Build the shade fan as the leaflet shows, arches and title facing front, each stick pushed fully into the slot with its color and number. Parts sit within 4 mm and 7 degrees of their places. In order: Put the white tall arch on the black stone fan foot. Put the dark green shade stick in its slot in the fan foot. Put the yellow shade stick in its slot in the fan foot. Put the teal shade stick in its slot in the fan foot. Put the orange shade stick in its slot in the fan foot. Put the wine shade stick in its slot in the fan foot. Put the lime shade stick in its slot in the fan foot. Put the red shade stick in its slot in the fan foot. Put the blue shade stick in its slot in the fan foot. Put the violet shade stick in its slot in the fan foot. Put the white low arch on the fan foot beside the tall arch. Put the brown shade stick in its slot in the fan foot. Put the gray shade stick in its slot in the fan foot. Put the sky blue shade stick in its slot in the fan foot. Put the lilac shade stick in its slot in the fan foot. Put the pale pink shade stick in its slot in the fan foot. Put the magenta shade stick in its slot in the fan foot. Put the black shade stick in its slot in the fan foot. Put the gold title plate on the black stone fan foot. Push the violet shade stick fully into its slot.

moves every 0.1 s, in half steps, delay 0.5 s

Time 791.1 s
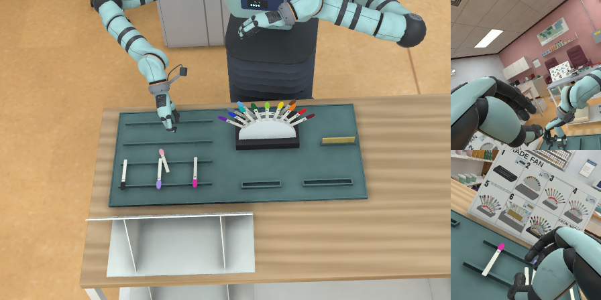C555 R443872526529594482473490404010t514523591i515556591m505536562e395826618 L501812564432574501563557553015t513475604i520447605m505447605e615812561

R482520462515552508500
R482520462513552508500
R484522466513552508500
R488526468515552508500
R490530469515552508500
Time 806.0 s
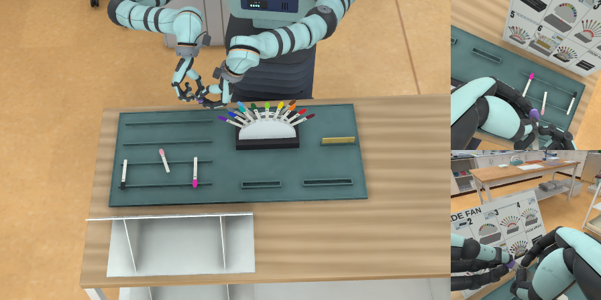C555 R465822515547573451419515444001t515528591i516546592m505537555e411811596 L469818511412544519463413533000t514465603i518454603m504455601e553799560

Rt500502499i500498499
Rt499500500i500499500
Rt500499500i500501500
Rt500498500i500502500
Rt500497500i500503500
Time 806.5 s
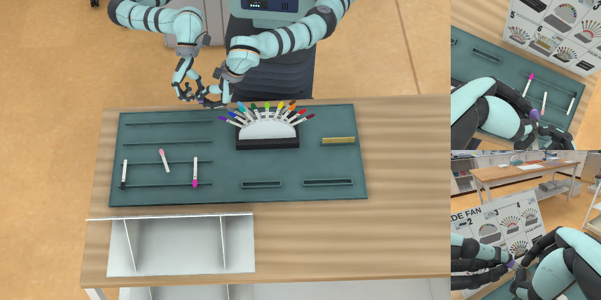C555 R465822515547574451419515444001t515528591i516546592m505537555e411811596 L470817511412544519463413533000t514465603i518454603m503455601e552799560

Rt500496500i499505500m500500501
Rt500495500i499507500m500499504
Rt500498500m500500505
Rm500500505
hold
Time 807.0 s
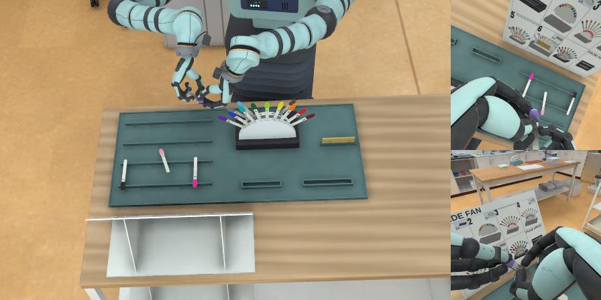C555 R465822515547574451419515444003t515527591i516548592m505537555e411811596 L470817511412544519463413533000t514465603i518454603m504455601e552799560

R499490506m500500502
R493480511
R488474519500500502500m500500501
R483470522502502502500
R473484523505504505500t500500499 L511500509496502498500
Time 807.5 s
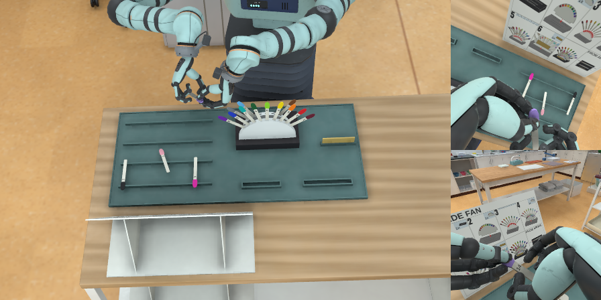C555 R465822515547573451419515444010t515523591i515555592m505537561e411811596 L470817511412544519463413533000t514465603i518454603m504455601e552799560

R457514525509506509500 L524506517489508495500
R449548520513508514500 L544508523481516492500
R450578510514510516500 L561504531475524489500
R455594503514512516500 L576500535471528487500
R458600499514512516500 L586496538467530486500
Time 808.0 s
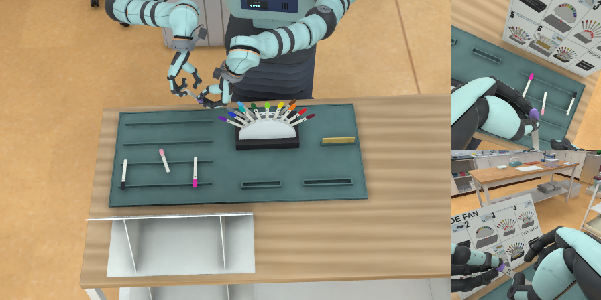C555 R461817519546574451418514445010t515523591i515555592m505537562e408807600 L470817512413545519463413533000t514465603i518454603m504455601e554799559

R462604498516512518500 L587496544464534484500
R466604496516512518500 L585500550464534482500
R468604494514510516500 L574514555464534482500
R471606493514510516500 L557530561464534482500
R473606493514512516500 L535548564466534482500
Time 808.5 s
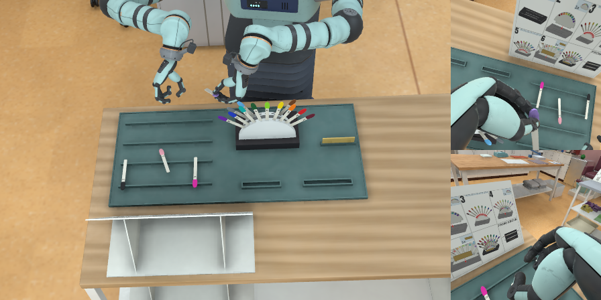C555 R445840521530586459411509455010t515523590i515555592m505537562e403814604 L487820520423559523465430562000t514465603i518454603m504456601e578798555

R474606495514512516500 L513564562466534482500
R480598496512510516500 L496572554464532484500
R488582497511508513500 L484576547464532484500
R496560500507506509500 L484572536470528484500
R500542502504504504500 L491564527473524487500
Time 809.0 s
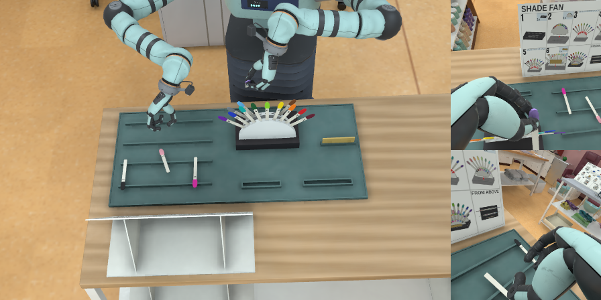C555 R436871520512595470406501465010t515523590i515555592m505537562e406826600 L505828535441579519481463591000t514465603i518454603m504456601e599800557

R502522502 L498552516481518492500
R504508502 L505538507490510497500
L507522505496504500500
L504508502
hold
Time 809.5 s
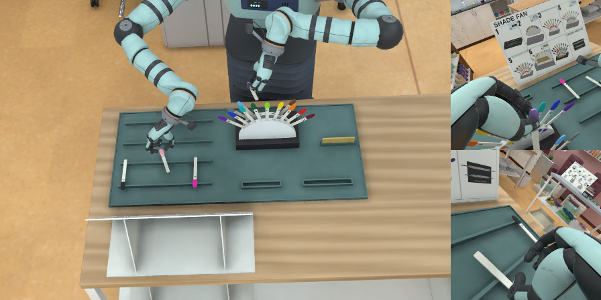C555 R432892519500598479404494472010t515523590i515555592m505537562e412837595 L503849546458590506505495600000t514465603i518454603m504456601e596809554

hold
L502496502
R500500502500500502500 L504500504498498500500
R500510504 L505504505494498501500
R500518504500498502500 L505508505492498503500
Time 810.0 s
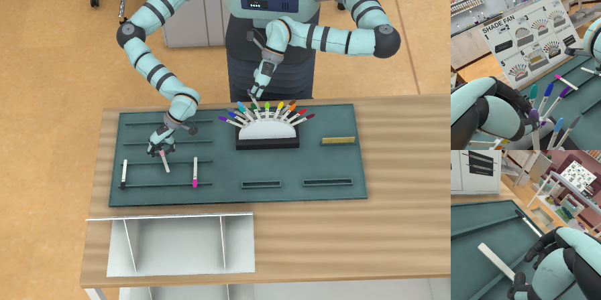C555 R432894519500598479404494472010t515523590i515555592m505537562e412837595 L504855546459591504509500600000t514465603i518454603m504456601e597814553

R500518504 L505508507492498503500
R502516502 L504506504494498501500
R502514502 L502502502
R502508502 L502502502
L502502502
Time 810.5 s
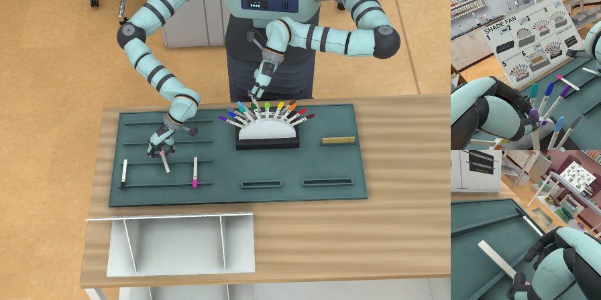C555 R432897519499598479405493471010t515523590i515555592m505537562e412839595 L504857547458591499508505600000t514465603i518454603m504456601e597815553

L504502502
L504504502
L504504502
L504506502
L502504502
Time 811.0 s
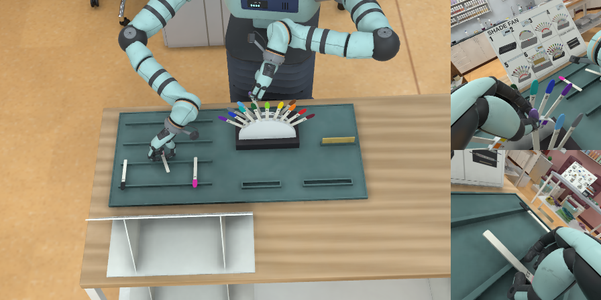C555 R432900519499598479405493471010t515523590i515555592m505537562e413841595 L504858547458591497507507600000t514465603i518454603m504456601e597816553

L502500502
hold
hold
hold
hold
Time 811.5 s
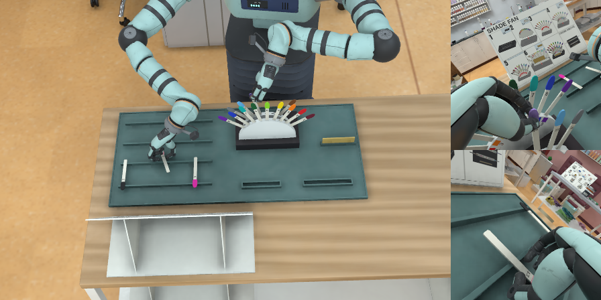C555 R432900519499598479405493471010t515523590i515555592m505537562e413841595 L505860547458591497507506600000t514465603i518454603m504456601e597818553

L500496502
L498496500
hold
hold
L502498504
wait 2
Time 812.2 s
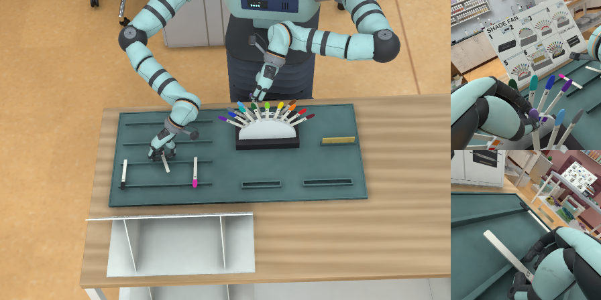C555 R432900519499598479405493471010t515523590i515555592m505537562e413841595 L505860547458591497507506600000t514465603i518454603m504456601e597818553

Rt500505500i501494499 L502502502
L504508502
L506510501
Ri500495500 L506512501
L506512503
Rt500501500i500496500 L504508502
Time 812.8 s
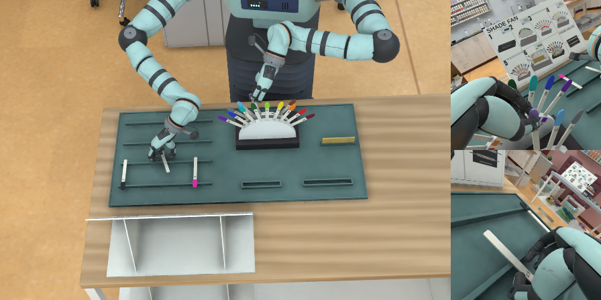C555 R432900519499598479405493471009t515524590i515554592m505537562e413841595 L505861547458591497507506600000t514465603i518454603m504456601e597818553

R500498502t500498500i500499500 L504504502
Rt500501499i500498499m500500498 L504502502
Rm500500497 L502502502
Rt500503499i500497499
Rt500503499m500500497
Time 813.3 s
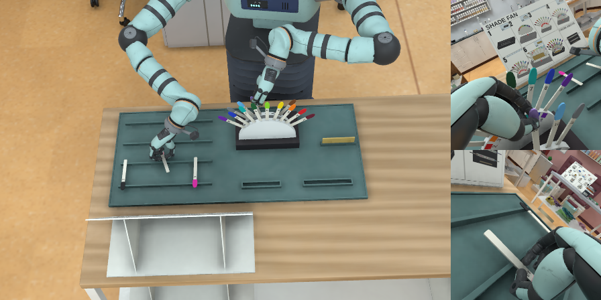C555 R432900519499598479405493471001t515528590i515547592m505537562e413841595 L506864547458591497507507600000t514465603i518454603m504456601e598821553

hold
R502496502m500500497 Lt500496499i500502499
R502488502 Lt500499500i500501500m500501500
R502480502 L502496502t500501500i500499500m500499500
R502474502502500498500i501496498 L508486503t500502500i500499500m500498500
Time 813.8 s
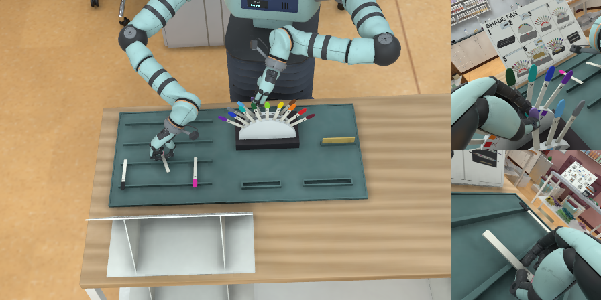C555 R432900519499598479405493471001t515528590i516546592m505537559e413841595 L506865547458591497507507600000t514465603i518454603m504456601e598822553

R504468500505502495500 L514474504t500502500i500498500m500497500
R516452498512506487500 L516466504496502500500m500498500
R531436494521508478500 L510460501492504499500t500502500i500498500m500500501
R551426492530510471500 L490456497484508498500t499505500i501497501m501498502
R568420488534510466500 L469450490474512495500t499506501i501497502m501496504
R578418487537512462500 L448454484468516494500i502497502m501495503
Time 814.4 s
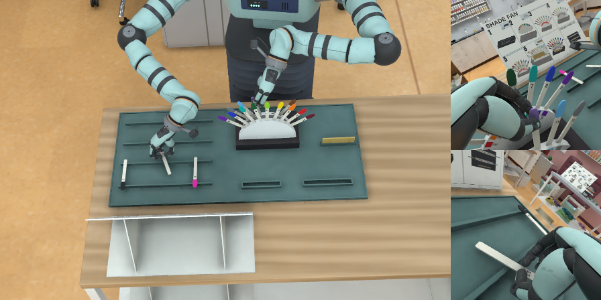C555 R432895519501598480404495471001t515528590i516546592m506537556e412838595 L507862547458591497507506600001t515467604i518452603m504454601e600820554

R580422489537512462500 L436460482468516496500t499504501m501495502
R571432496534512464500 L447468488474512497500
R558444503530510469500 L465476492482510498500i500499500
R535458508523508477500 L482484498490506499500i500499500
R513472512516506484500
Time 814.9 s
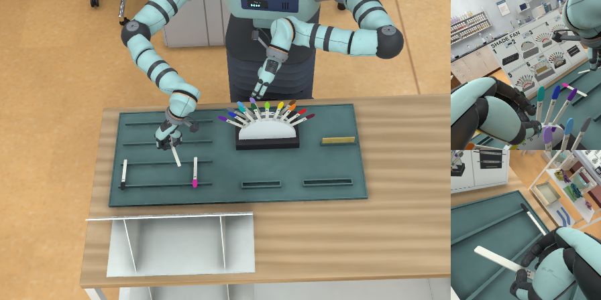C555 R446878517525597503405525482001t515528590i516546592m506537556e423827585 L504852545460591486515521597010t514472604i519448605m504451604e595814553

R503486510507502491500 L502498502498500502500
R499494506
hold
hold
L485492490492504499500
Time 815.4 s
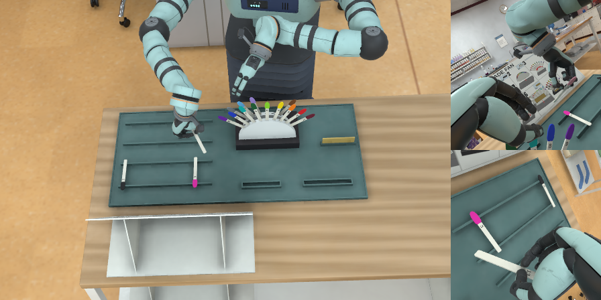C555 R461863517552582525415553502001t515528590i516546592m506537556e435817578 L493846541461588474525537590015t513475605i520447605m505447605e587813552

L469486476482508496500
L455476456472514495500
L444470443464520496500e474500499
L432484448456522495500e458506499
L424504463452524494500
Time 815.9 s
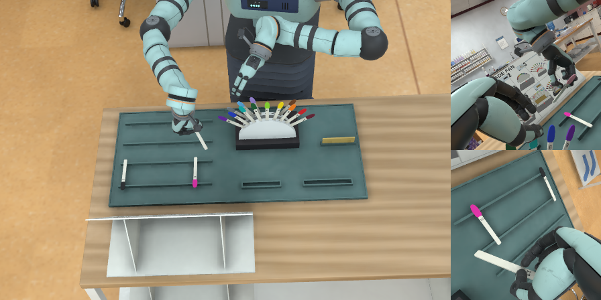C555 R461862518554580526417555503001t515528590i516546592m506537556e435817578 L493846541460588473525538589016t513475605i520446605m505447605e587814552

L432534498456522495500
L448556528462520496500
L462550532470516497500
L472532519478512497500e473522503
L485514508
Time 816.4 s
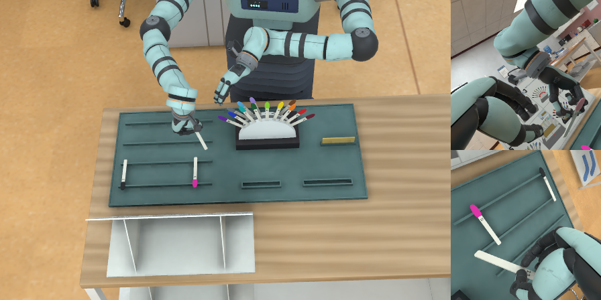C555 R461862518554580526417555503001t515527590i516546592m506537556e435817578 L477841527459578453541561568016t513475605i520446605m505447605e577815551

hold
hold
Rt501504499
L502496502
L498494500504494498500
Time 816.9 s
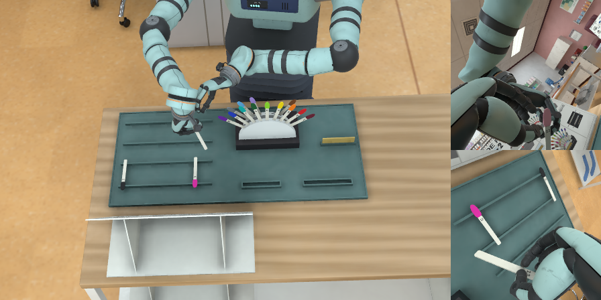C555 R461862518554580526417555503001t515527590i516546592m506537556e435817578 L464853530455565439552575541016t513475605i520446605m505447605e568825552

L492492497510486497500
L488490497512480497500
L488488497513478495500
L488488497515478496500
L488488497514480498500e462496512
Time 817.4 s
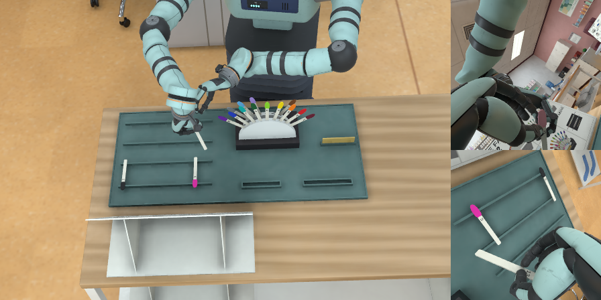C555 R461862518554580526417555503001t515527591i516546592m506537556e435817578 L464853530456566439551574543016t513475605i520446605m505447605e567825552

L488490497514480498500e460494513
L490494497515478496500
L493500495513480495500
L493506491510484497500
L495514487506492499500
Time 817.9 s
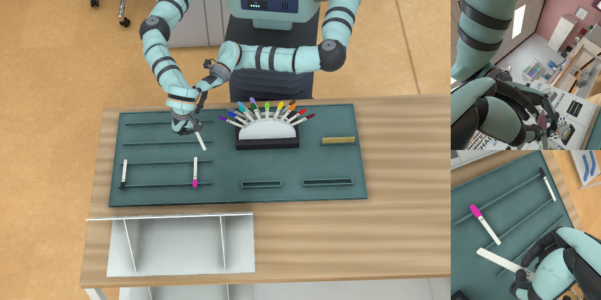C555 R461862518554580526417555503001t515527591i516546592m506537556e435817578 L461851528470575442543565562016t513475605i520446605m505447605e558825554

L498520486
R504496502 L499514492
hold
hold
Lm500499501
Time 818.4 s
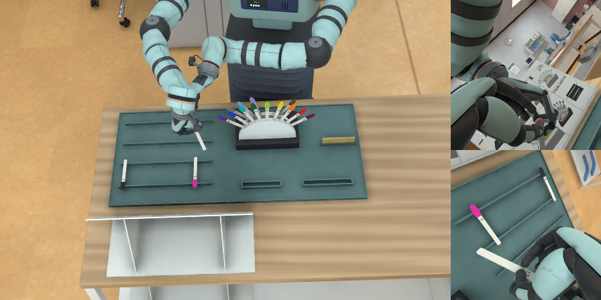C555 R461862518554580526417555503001t515527591i516546592m506537556e435817578 L458852526481582447535557575016t513475605i520446605m505447605e549826558

hold
L506496501
L510496501
hold
hold
hold
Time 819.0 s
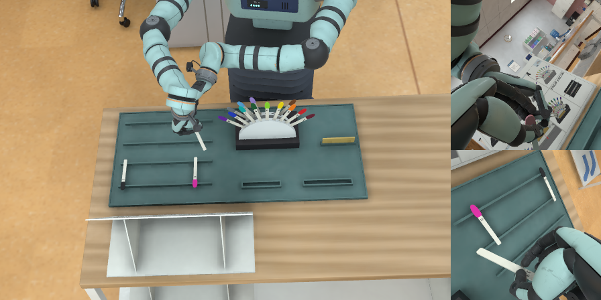C555 R461862518554580526417555503001t515527591i516546592m505537556e435817578 L458855524481582447535556575016t513475605i520446605m505447605e549827558

Lt500495499i499503499m499503499
hold
Lt500495499i499503499m499503499
Lt500495499i499503499m499503499
Li499503499m499503498
Lt500496499i499503499m500503498
Lt501496500i500503499m500503499
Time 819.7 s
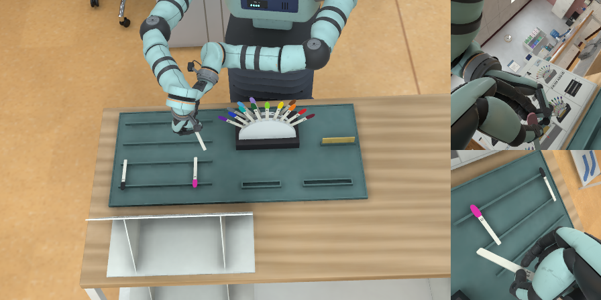C555 R461862518554580526417555503001t515527591i516546592m506537556e435817578 L459855524481582447535556575013t513473604i519448605m505447605e550827557

Lt501496499i500503498m500503498
Lt501496499i500503499m500503498
Lt501494498i500503499m500503498
Lm500503498
hold
Ri500498499
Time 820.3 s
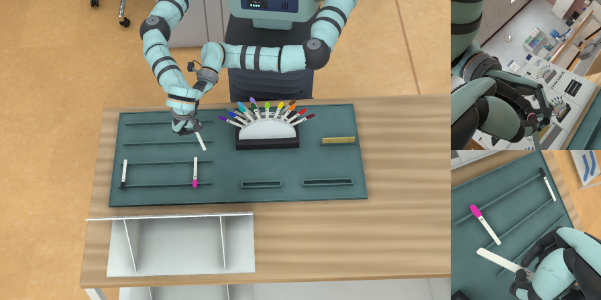C555 R461862518554580526417555503001t515527591i516546592m506537556e435817578 L459855524481582447535556575000t514466603i518453603m503453602e550827557

Rt500501500i500499500 Li499503498
Rt500499500i500501500
Rt500498500
Rt500497500i500503500
Rt500494500i499509500m500500502
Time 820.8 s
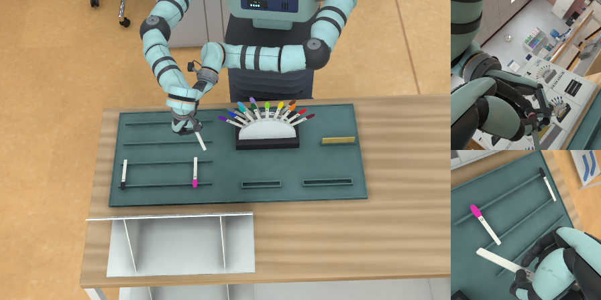C555 R461862518554580526417555503001t515527591i516546592m506537556e435817578 L459855524481582447535556575000t514465603i518453603m503454601e550827557

Rt500496500m500500504
Rt500499500m500500505
hold
Rm500500503
hold
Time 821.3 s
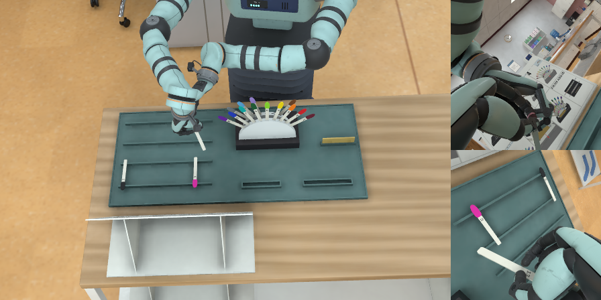C555 R461862518554580526417555503006t515524591i516549592m505537556e435817578 L459855524481582447535556575000t514465603i518453602m503454601e550827557

hold
R502494502 L506496503
R494486499 L519486508504498504500
R488476497 L537470514509498507500e534488486
R487470494498500504500 L550446520515498510500e548476482
R485472492497502508500 L556422523519498512500e552470482
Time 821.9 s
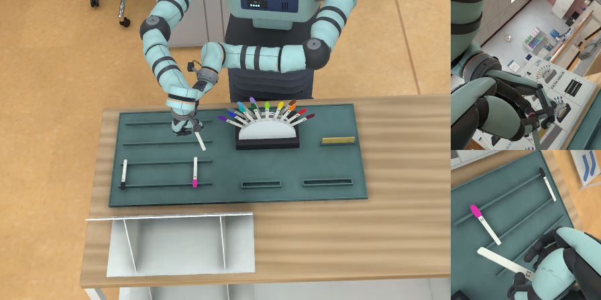C555 R461862518554580526417555503010t515523591i515555592m505537562e435817578 L459855524481582447535556575000t514465603i518453602m503454601e550827557

R484494484492502517500 L560406523520498514500e556464484
R489524475487502529500 L562398521522498515500e556458488
R499558472484502536500 L564398524524498515500e557454493
R511586475481502542500 L569400526524498515500e559450497
R516596480479504544500 L577408529524498515500
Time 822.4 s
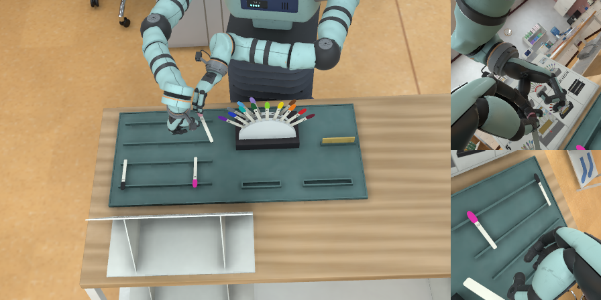C555 R456857515551583524414552503010t515523591i515555592m505537562e437814577 L470842529474586457529550582000t514465603i518453602m503455601e560823554

R518594484479504544500 L587424534524498515500
R515580492481502538500 L596468539524498515500
R510566497485500528500 L598512540524498515500
R506548501490500517500 L583556532524496515500
R504532502495502507500 L565588526526498515500
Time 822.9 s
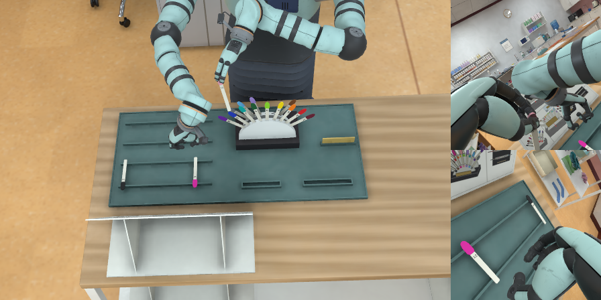C555 R456875507522597510402522500010t515523591i515555592m505537562e445823574 L486818535462589474522536591000t514465603i518453602m503455601e577810552

R502516504 L548602520526498515500e573598517
Re508500499 L537604514525498513500e558602523
L525594511519498510500
L515576508515498510500
L507556507511500505500
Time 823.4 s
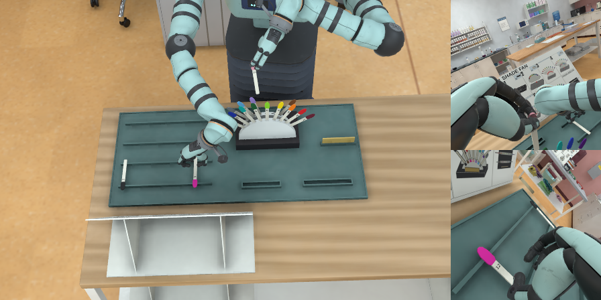C555 R458893505499600499400499500010t515523591i515555592m505537562e453833573 L510829545447585495515515598000t514465603i518453602m503455601e604817555

L502538504
L500518502502500500500
hold
hold
hold
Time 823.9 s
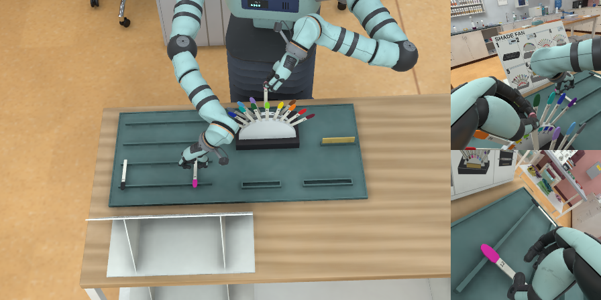C555 R458893505499600499400499500010t515523591i515555592m505537562e453833573 L515850547440580506513502599000t514465603i518453602m503455601e615839561

hold
L498498502
R498496504 L496498504
R497496506
hold
L500496502
hold
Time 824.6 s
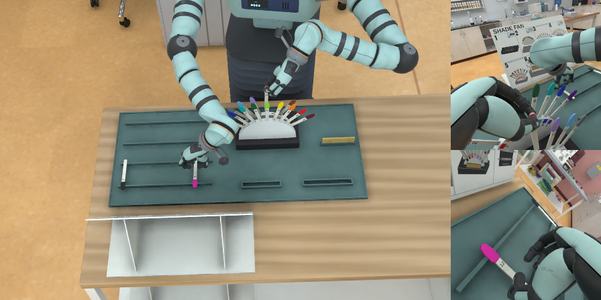C555 R458893505499600499400499500010t515523591i515555592m505537562e453833573 L515852547440580507513501599000t514465603i518453602m503455601e616841562

R500500504 L500498502
R500512504500498500500 L500502502502502498500
R498524504502498500500 L500506502506504497500
R498526504 L500508500506504497500
R500520504 L500508500506502497500
R500508504 L500504502
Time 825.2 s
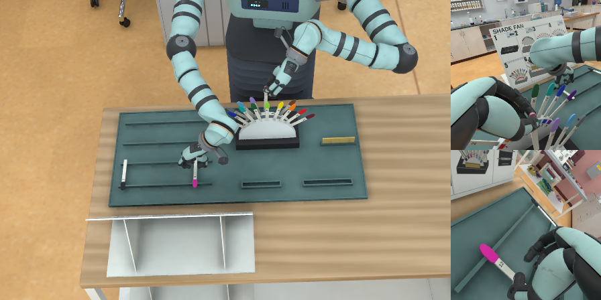C555 R457894505499600499400499500010t515523591i515555592m505537562e452833573 L515852547440580507513501599000t514465603i518453602m503455601e615841562

L500502504
L500502502
L500502502
L498502502
L498504502
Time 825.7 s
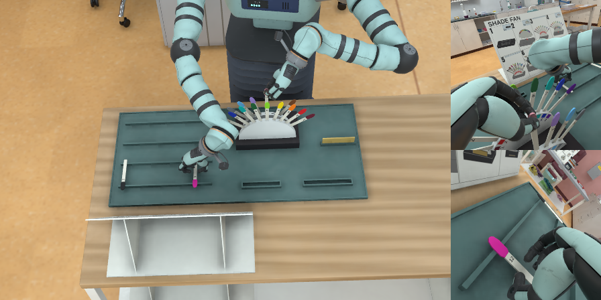C555 R457899505499600500400499500010t515523591i515555592m505537562e455836574 L515855547442581513516496599000t514465603i518453602m503455601e616841562

L500506502
L500506502
hold
hold
hold
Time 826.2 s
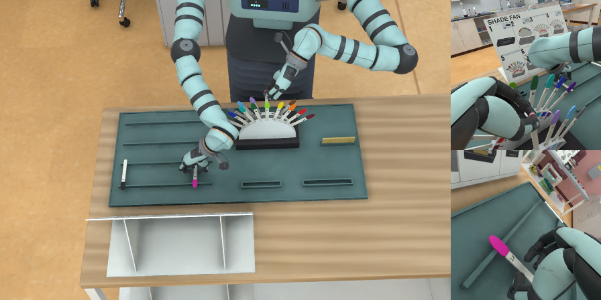C555 R457899505499600500400499500010t515523591i515555592m505537562e455836574 L515857547442581512516496599000t514465603i518453602m503455601e616842563

Rt500505500i500495500 L500502504
L500508504
Ri500495500 L500512502
Ri501495500 L500514502
Ri501495500 L500512502
Rt500501500i501495500 L498508502
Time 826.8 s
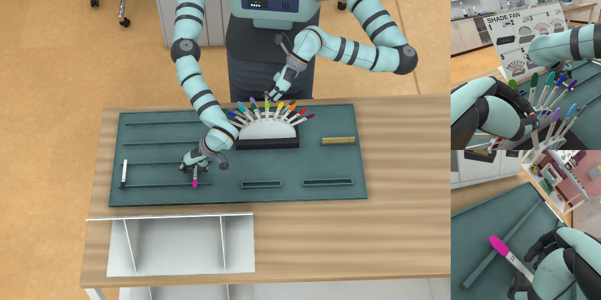C555 R457899505499600500400499500007t515525591i515553592m505537562e455836574 L516858547442581513516496599000t514465603i518453602m503455601e616843563

Rt500499499i500499499 L498504502
Rt500501498i500498498m500500499 L500502502
Rt500502498m500500497
Rt500504499i500497499
Rm500500497
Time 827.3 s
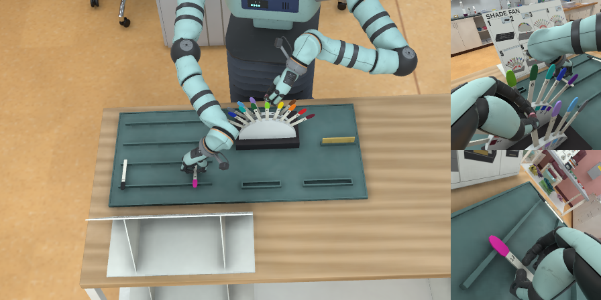C555 R457899505499600500400499500001t515528591i516547592m506537562e455836574 L515862547442581513516496599000t514465603i518453602m503455601e616846564

Rm500500497
R500496504t501503499 Lt500496498i500502499
R498490502m500500497 Lt500499500i500501500m500501500
R494482501 L500498502t500501500i500499500m500499500
R494476501 L506488501t500501500i500499500m500498500
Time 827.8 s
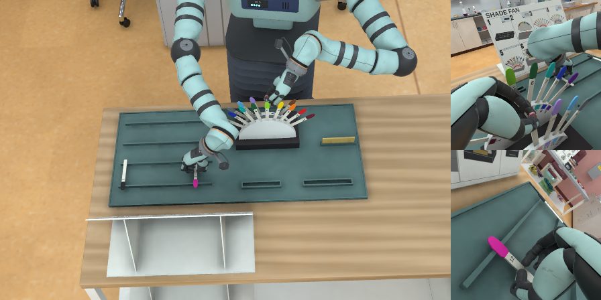C555 R457899505499600500400499500001t515528590i516547592m506537560e455836574 L516862547442581512516496599000t514465603i518453602m503455601e616847564

R494476501 L514476500t500501500i500498500
R494476501 L518468500498502500500t500501500i500499500
R494476501500498498500 L518462500494506499500
R490468503501492492500 L512444499486510498500t500504500i500498501m500500501
R481458504500484486500 L504424498476514497500t499506501i501497502m501497503
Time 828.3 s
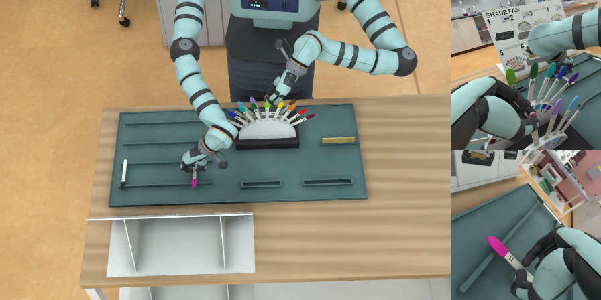C555 R456896505499600500400499500001t515528591i515546592m506537556e454835574 L517861546442581512515496599001t514466603i518452602m503454601e617846565

R471444509501474478500 L494404499468518498500t499506501i502497502m501495503
R462430516502466470500 L484392500464522498500t499505501i502498502m502495503e484456484
R457420523500462468500 L466392500462522496500i501499501e463462472
R456414529498460466500 L448408500462522496500i501499501m501498501
R462414536498460464500 L438464499464522498500
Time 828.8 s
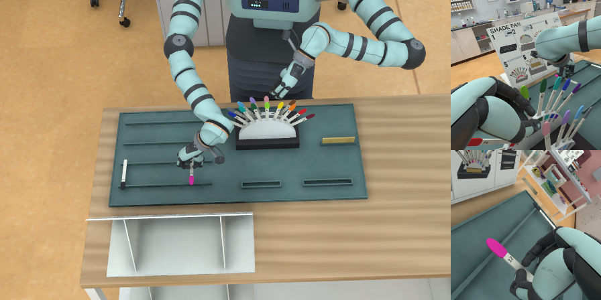C555 R454889504505600500400505493001t515528591i516546592m506537556e446830574 L520848545444583508523506597006t514470604i518450603m503452602e621837565

R471414545498460464500 L436518497468520498500i500499500
R488416553498460464500 L450530498476514499500
R505422561498460462500 L466518500484510500500
R525432565498460462500 L484506502490506501500
R542444567498460462500
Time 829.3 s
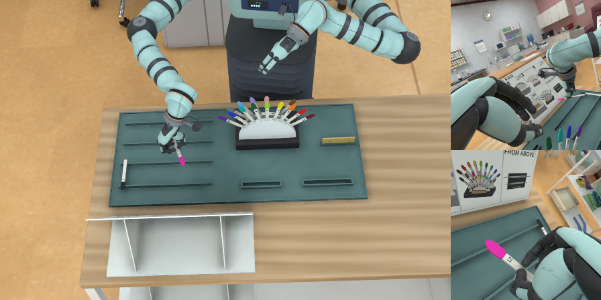C555 R444865512536593507418535456001t515528591i516546592m506537556e419821587 L508827544447584488545539580015t513474604i520447605m505447605e611828558

R559454567498462462500t500504498i501496498 L502498502
R567462564499462460500
R565466560500466462500
R558466553500470464500
R542466541502476470500
